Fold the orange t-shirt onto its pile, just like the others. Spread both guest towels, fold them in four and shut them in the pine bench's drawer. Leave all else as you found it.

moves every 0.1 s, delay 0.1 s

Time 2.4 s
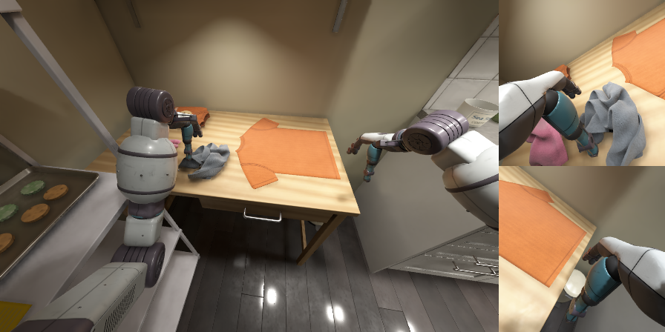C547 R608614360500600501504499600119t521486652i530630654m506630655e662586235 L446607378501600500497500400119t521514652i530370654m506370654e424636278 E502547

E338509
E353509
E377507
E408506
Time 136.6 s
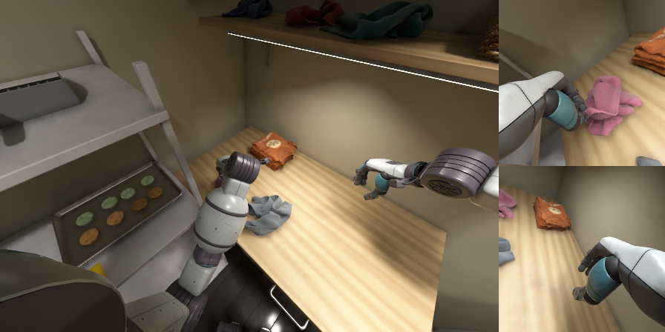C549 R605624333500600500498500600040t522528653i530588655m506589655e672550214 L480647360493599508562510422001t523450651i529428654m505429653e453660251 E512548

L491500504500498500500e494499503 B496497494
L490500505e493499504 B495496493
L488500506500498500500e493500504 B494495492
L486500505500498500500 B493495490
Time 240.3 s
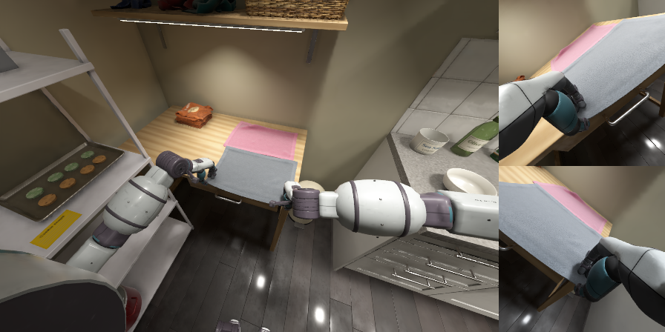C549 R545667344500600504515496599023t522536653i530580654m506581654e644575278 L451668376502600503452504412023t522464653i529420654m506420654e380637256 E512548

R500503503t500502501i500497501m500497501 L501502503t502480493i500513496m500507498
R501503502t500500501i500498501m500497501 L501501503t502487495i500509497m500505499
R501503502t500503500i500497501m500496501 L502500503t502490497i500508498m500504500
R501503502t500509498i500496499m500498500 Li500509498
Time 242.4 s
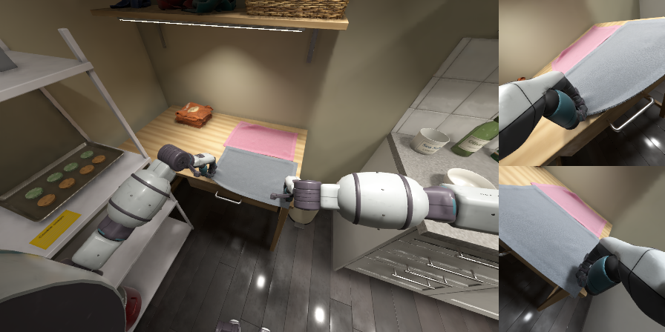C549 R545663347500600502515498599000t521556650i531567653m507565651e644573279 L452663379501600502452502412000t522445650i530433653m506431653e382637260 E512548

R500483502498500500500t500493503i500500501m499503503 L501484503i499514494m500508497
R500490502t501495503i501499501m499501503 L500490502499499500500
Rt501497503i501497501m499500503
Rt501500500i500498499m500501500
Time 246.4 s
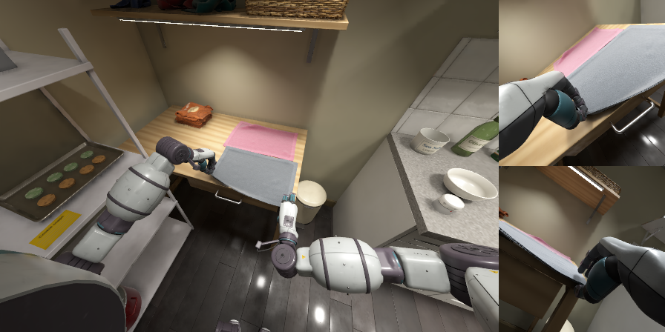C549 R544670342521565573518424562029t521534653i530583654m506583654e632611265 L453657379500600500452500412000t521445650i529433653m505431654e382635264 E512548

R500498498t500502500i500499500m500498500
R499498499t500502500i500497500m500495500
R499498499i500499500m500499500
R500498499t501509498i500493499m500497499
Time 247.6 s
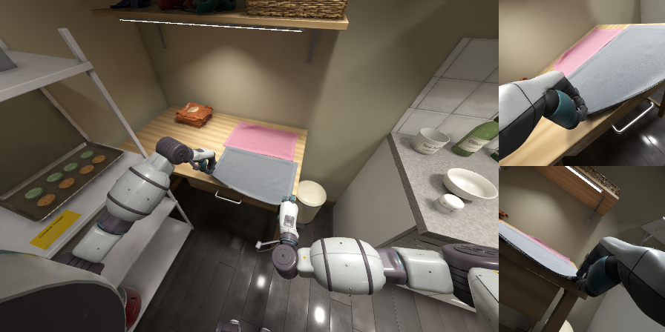C549 R544667341521565573518424562003t522546653i530570655m506569655e633611264 L453657380500600500452500412000t521445650i529433653m505431654e382635264 E512548

Rt500505500i500494500m500494500
Rt500506499i500493499m500494499
Rm500497499
Rt501518494i499487495m501494497
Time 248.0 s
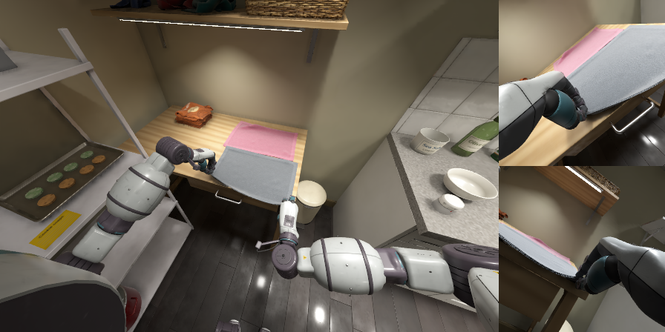C549 R544667341521565573518424562000t521546654i530567656m506564655e633611264 L453657380500600500452500412000t521445650i529433653m505431654e382635264 E512548

R500499501t503528489i499480492m501491495
R501493503495499501500t503533486i499477490m501489494
R502487505489499503500e511483504
R503482507486499504500t504532487e513477505
R502482507485499504500e512478505
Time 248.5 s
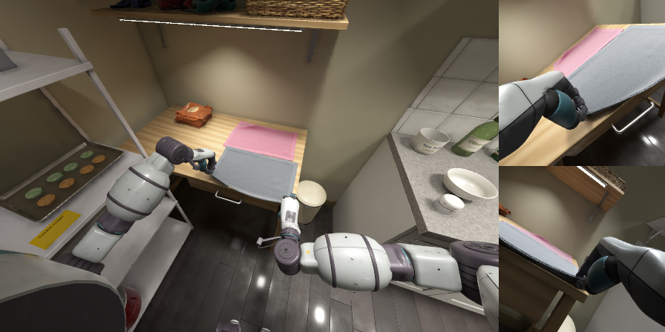C549 R544664342519572567519430569000t520548654i529566656m506562654e635608265 L453657380500600500452500412000t521445650i529433653m505431654e382635264 E512548

R502482507485499504500e512479504
R502484507486499504500e510481504
R501489505e506487503
R500495502497500501500
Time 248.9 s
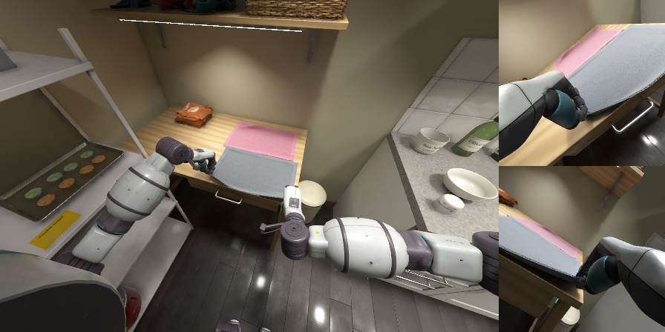C549 R545658345514584552521446581000t520548654i528566656m506562654e640599267 L453657379500600500452500412000t521445650i529433653m505431654e382635264 E512548

hold
R500500500
hold
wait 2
R502492506495500501500 L501492504499500501500
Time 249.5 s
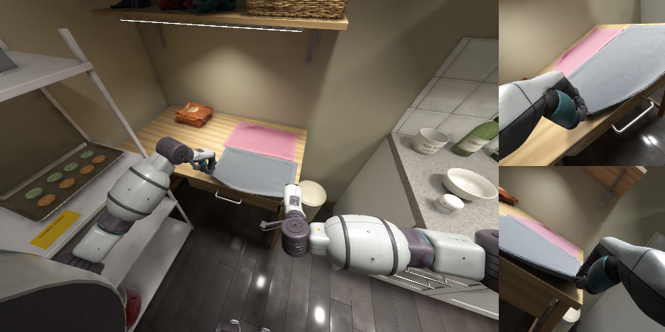C549 R544658345514585552521447582000t520548654i528566656m506562654e640598267 L453657380500600500452500412000t521445650i529433653m505431654e382635264 E512548

R504483511490499502500 L503484509498501501500
R506477517488499503500 L504479514498502501500
R506481517488499504500e508475508 L505483514497502501500
R506482518488499504500e506475510 L505484515
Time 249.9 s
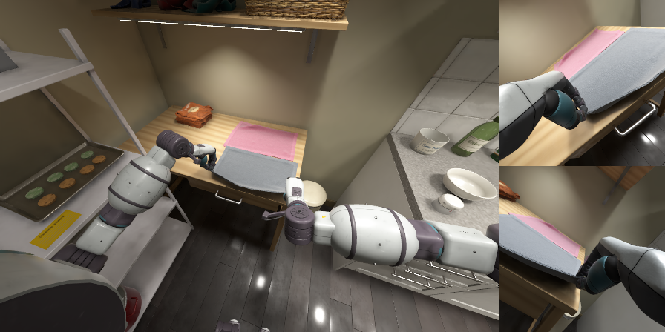C549 R546653348511590542522456587000t520548654i528566656m506562654e642593269 L454652383499600498451498413000t521445650i529433653m505431654e383633270 E512548

R506482519488499503500e505476510 L505484516498501501500
R507485521487500503500e503478509 L505487517498501502500
R507487522488500503500e502479509 L506487519498501502500
R508488524488499503500e501480510 L507489521496501502500
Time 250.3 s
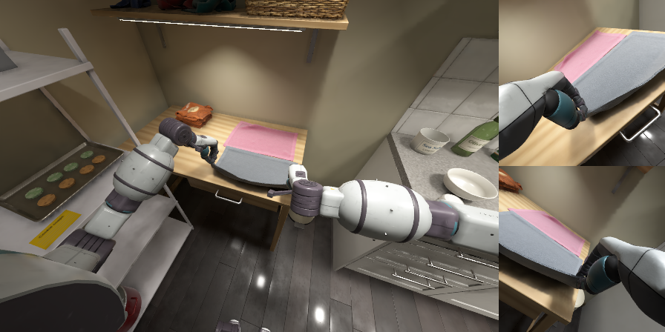C549 R548647354507595529522470593000t520548654i528566656m506562654e644583272 L455646388498600496450495414000t521445650i529433653m505431654e386630280 E512548

R509490525488499503500e500482511 L508491523495502503500
R509490527488499503500e499482512 L509491526495502503500
R510490529488499503500 L509491527495502503500
R510493530488499503500 L509494527495501503500
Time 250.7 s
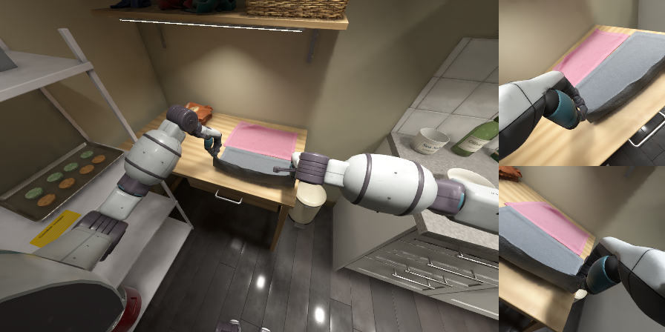C549 R551642365503599510523490597000t520548654i528566656m506562654e644575277 L458642398493599489448487415000t521445651i529433653m505431654e392626293 E512548

R510496530488499503500 L509496528495501504500
R510500530489499503500e490490515 L510500529495501504500
R510503531489499503500e489492516 L510504530495501504500
R510507531490499503500e486495517 L510508530495501504500
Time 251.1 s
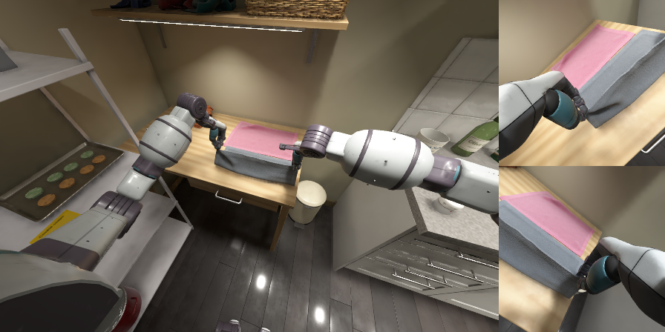C549 R554640374500600495522505597000t520548654i528566656m506562654e641571283 L461640407489598482448479417000t521446651i529433653m505431654e401620306 E512548

R510512530490500503500e485500517 L509512530495501504500
R510514529491500502500e483501517 L509513529495501503500
R509515527491499502500 L508515526496501503500
R508515524492499502500 L508515523497500503500
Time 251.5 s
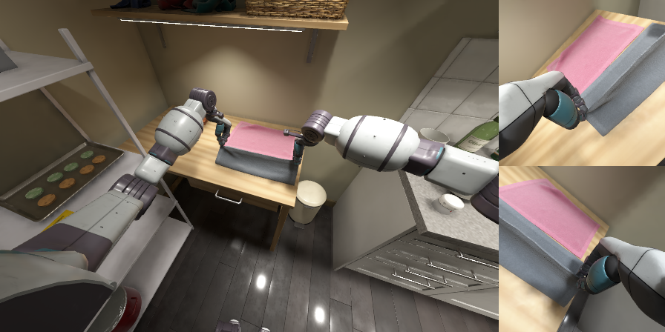C549 R558644386495598480520521596000t520548654i528566656m506562654e635570290 L465644419484595475448470420000t521446651i529433653m505431653e412614317 E512548

R507515521492499502500 L507516521497500503500
R506517520493499501500 L506517519498500502500
R506518520494500501500 L506517518498500502500
R506520518494500501500 L505520517498500502500
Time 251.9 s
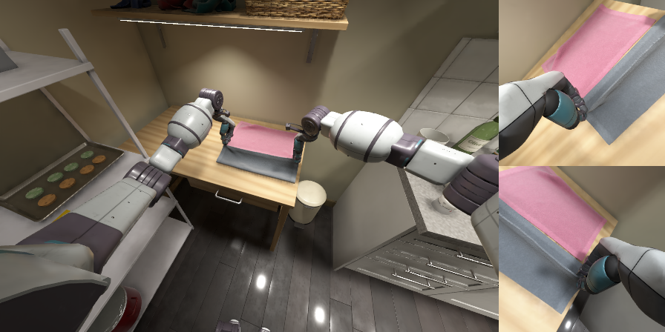C549 R562651396493594466518535592000t520548654i528566656m506562654e627572297 L468651429480593468449462423000t521446651i529433653m505431653e422608325 E512548

R506521516493499501500 L506521516498500502500
R505522514493499501500 L504522514498500502500
R503522512494500501500e477507514 L504522512498500502500
R502515508 L502514508
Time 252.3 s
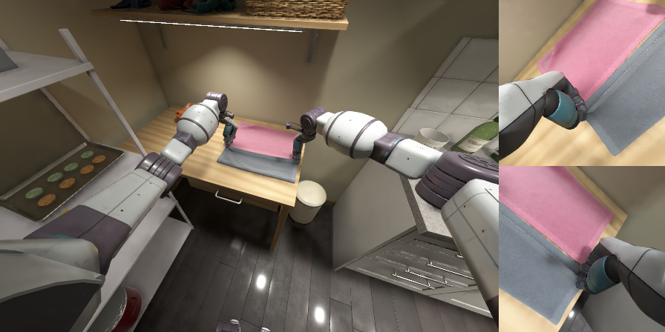C549 R564659403492590456517544588000t520548654i528566656m506562654e617576302 L470659435477591464450458425000t521446651i529433653m505431653e431603330 E512548

L502505503500500501500
hold
R500498498500500500500
hold
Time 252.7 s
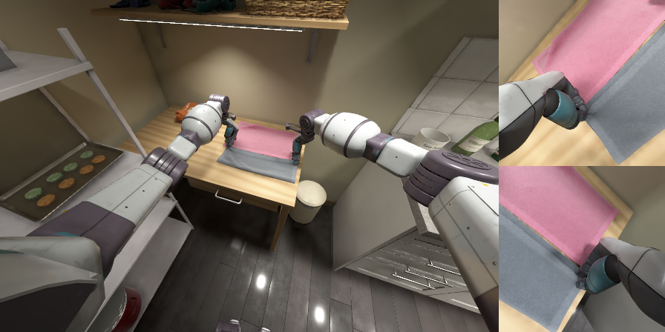C549 R564663404491588454517547587000t520548654i528566656m506562654e613577304 L471662437476590463451456425000t521446651i529433653m505431653e435601332 E512548

hold
R500501501
hold
R500500501 L500500500
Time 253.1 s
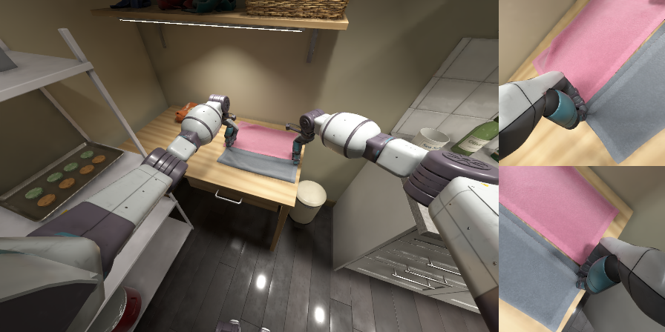C549 R564663404491588454517547587000t520548654i528566656m506562654e613577304 L471663437476590463450456425000t521446651i529433653m505431653e435601332 E512548

R500500501
hold
R500501501
hold
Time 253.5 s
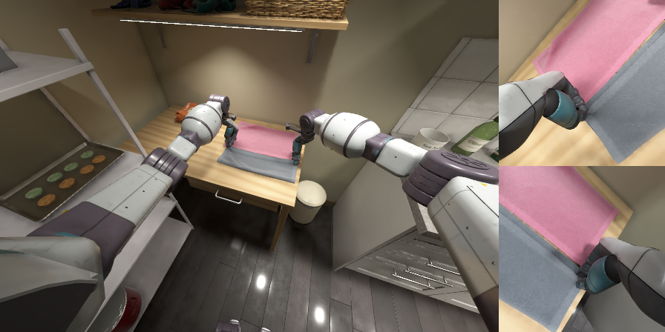C549 R564663405491588454517547587000t520548654i528566656m506562654e613577305 L471663437476590463451456425000t521446651i529433653m505431653e435601332 E512548

hold
hold
R501501503 L500501503
R502501506 L501502506
R503501507 L502502507
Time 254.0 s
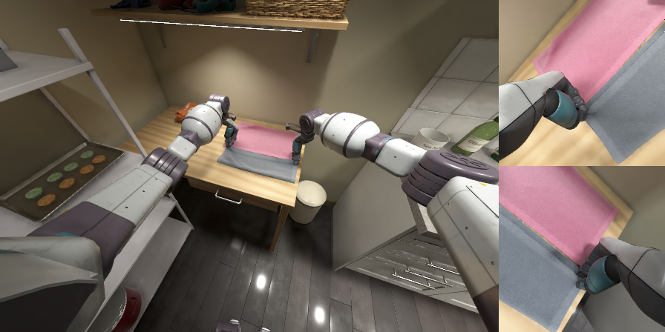C549 R565663405491588454517547587000t520548654i528566656m506562654e612577305 L471663438476590463451456425000t521446651i529433653m505431653e435601332 E512548

R503501506 L502502506
R502501504 L501500504
hold
hold
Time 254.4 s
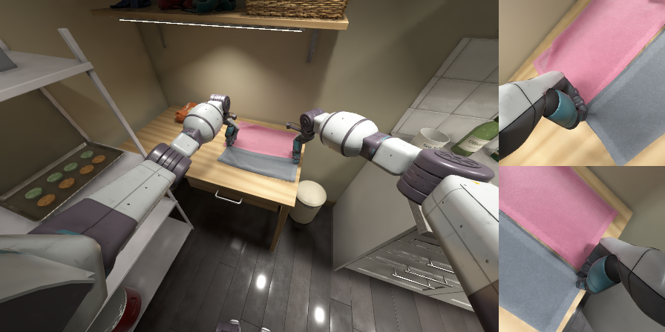C549 R565663407491588454517547587000t520548654i528566656m506562654e610577306 L471663440476590463450456425000t521446651i529433653m505431653e438598334 E512548

hold
hold
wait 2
R500500499
hold
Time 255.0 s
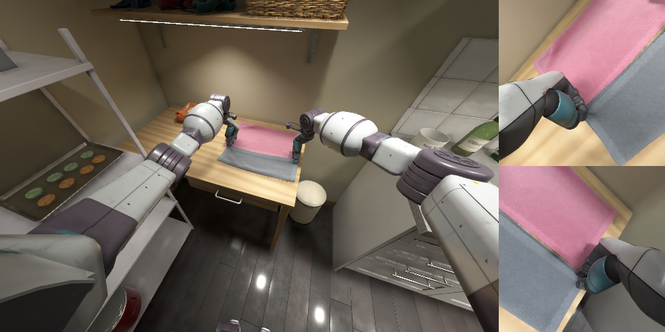C549 R565663407491588454517547587000t520548654i528566656m506562654e610577306 L471663440476590463450456425000t521446651i529433653m505431653e438598334 E512548

hold
hold
R501500501t504528489i500480492m500492496 L500500502t503483493i500513495m501507497
R501499503t503519494i501488495m500497498 L501500503t501494498i500506498m501503499
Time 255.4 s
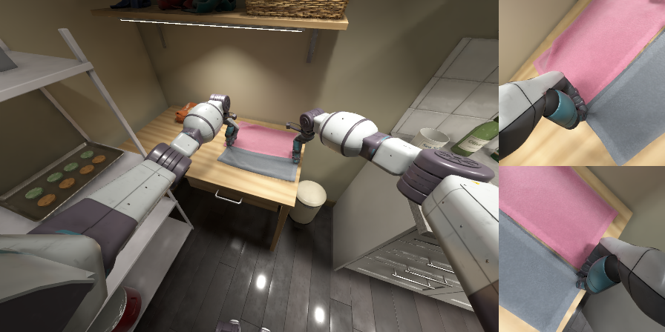C549 R565663407491588454517547587000t520548654i528566656m506562654e610577306 L471663440476590463451456425000t522446651i529433653m505431653e438598334 E512548

R502499503t502504498i502500498m500505499 L501499504t500508502i500496501m500496501
R501499503t502503499i502499499m501503500 L501499503t499509502i500495501m500497500
R501499502t501498499i500501499m501506500 L500498503t499514502i500492501m500493500
R500497503t501499500 L500498503t500507502i500497501m500498501
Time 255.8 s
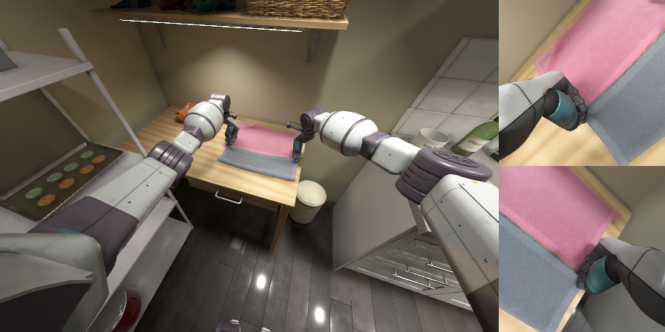C549 R566663408491588454517547587000t521548653i530569655m506567654e610577306 L472663441476590463451456425003t521453652i530430654m506428654e439597335 E512548

R501497503t501495499i500504498m500507500 L500497503t500505501i500496501m500496501
R501496503t501497500i500502499m500502500 L501496503500501500500i500498500m500499500
R502493503502499500500t500494500i500506499m500504500 L501492503502504499500t500504500i500495500m500495500
R503489503504498499500t500497500i500504501 L500488503503506498500t500500499i500500499m500501500
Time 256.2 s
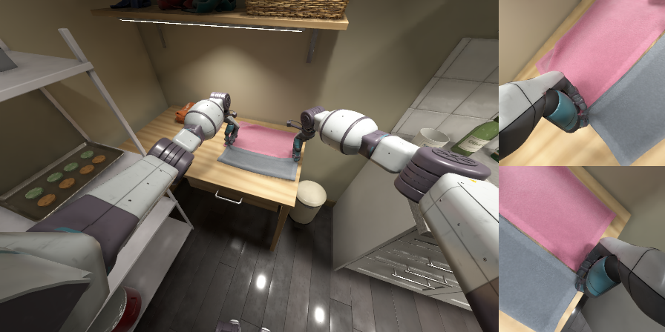C549 R566662409491588454517547587007t522544653i530571654m506572654e609577307 L472662442476590463450456425014t521459654i530425655m506425655e441595336 E512548

R504484503505498499500t500495500i500506501m500506500 L499482502504508497500t500502500i500497500m500498500
R503480502505499499500t500498500i500502501m500503500 L498478502504508496500i500499500
R504479503505499499500t500495500i500504500m500505500e514488495 L498480502504508496500t500505500i500495500m500495500
R504481502505498499500t500493500i500507500m500507500e513488495 L498485502503509496500t500507500i500493500m500493500
